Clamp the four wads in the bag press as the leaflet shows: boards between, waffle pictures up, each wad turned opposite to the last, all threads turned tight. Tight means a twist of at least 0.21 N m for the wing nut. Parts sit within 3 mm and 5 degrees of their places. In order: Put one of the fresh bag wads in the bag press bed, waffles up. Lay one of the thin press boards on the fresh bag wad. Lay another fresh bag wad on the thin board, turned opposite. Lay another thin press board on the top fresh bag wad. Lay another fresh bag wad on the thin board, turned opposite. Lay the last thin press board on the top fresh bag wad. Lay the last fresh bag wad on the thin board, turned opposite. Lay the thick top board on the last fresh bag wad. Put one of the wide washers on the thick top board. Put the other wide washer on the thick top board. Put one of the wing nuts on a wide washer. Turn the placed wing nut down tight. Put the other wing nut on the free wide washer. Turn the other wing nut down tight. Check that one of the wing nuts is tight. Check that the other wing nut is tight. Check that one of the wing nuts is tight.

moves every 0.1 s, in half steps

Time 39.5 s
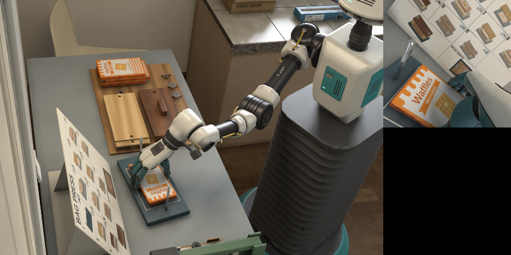C542 R504801520499600500410499456088t514495625i521598625m504598626r487598622l472594607e587773580

R504506500
hold
R504498500
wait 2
R503498501t500508502i500497501m500497501r500499500l500501500
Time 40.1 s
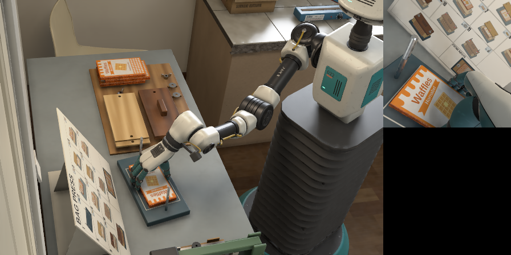C542 R505803520498600500410499456088t514495625i521598625m504598626r487598623l472595607e587774580

Rt499500500i500499500m500499500r500500501l500499500
Rt500498500i500502500m500502500r500502500l500502499
Rt500498499i500504500m500504500r500503500l500504498
Rt501494498i500510497m500511498r500511497l500511495
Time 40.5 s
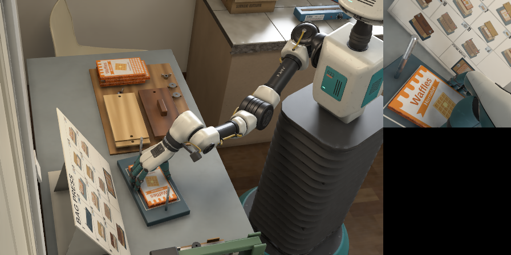C542 R505803520498600500410499456096t514489623i521604625m504602626r487602623l472598606e587774580

Rt500484492i500516492m500519493r500516493l501514492
Rt498483490i500508495m500515493
Rt500491495i500506496m500506496l499509494
Rt502499499i500505496l499505496
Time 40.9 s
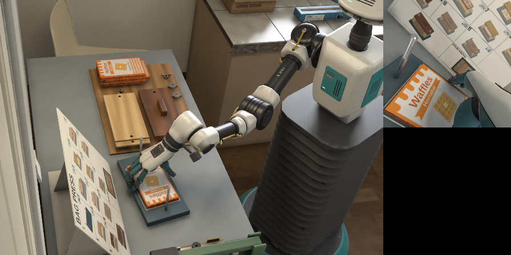C542 R505803520499600500410499456096t514474616i521611622m504617619r487616616l472611597e587774580

Rt504503502i500505496
Ri500505496m500499500
Rt501501500i500504496
Rt499501500i500504497
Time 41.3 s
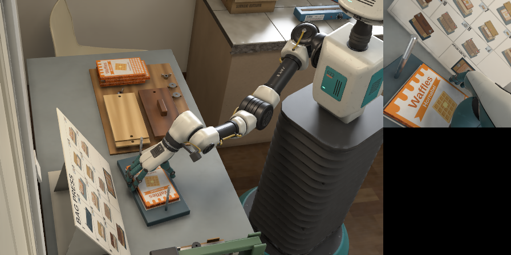C542 R505803520499600500410499456096t517477617i521614620m504616619r487617616l472612597e587774580

Rt498500500
hold
Rt499500500
hold
R503492501t500501500i500499500r500499500l499501500
R503474501m500499501
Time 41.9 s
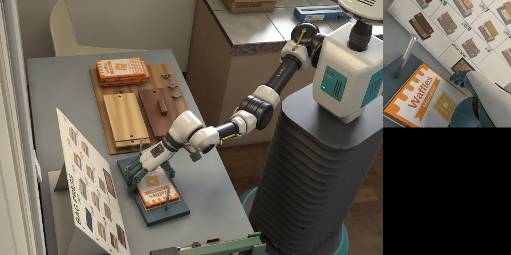C542 R505803520499600500410499456096t515478618i521615619m504616619r487616616l472613596e587774580

R503450501
R503426498
R504412500
R503396501
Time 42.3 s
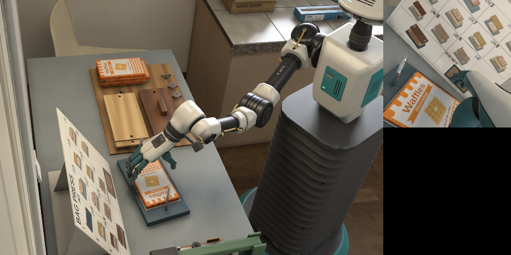C542 R505790520498600500410499456096t515479618i521615619m504615620r487616616l471613596e586769578

R500392504
R495398522
R488414545500502500500
R477446573500506500500
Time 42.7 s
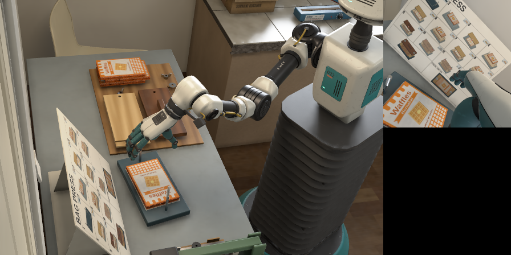C542 R503771524498600500410498456096t515479618i521615619m504615620r487616616l471613596e581760577

R470476592500506500500
R467494603502506499500
R467496605500508500500
R467500603499508498500
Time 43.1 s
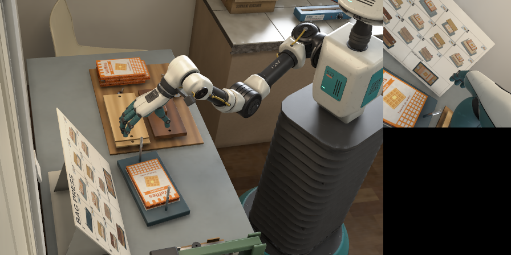C542 R496768543498600500408499461096t515479618i521615619m504615620r487616616l471613596e575766586

R469504602499508498500
R469514602502508499500
R468528600502508499500
R468536597500506500500
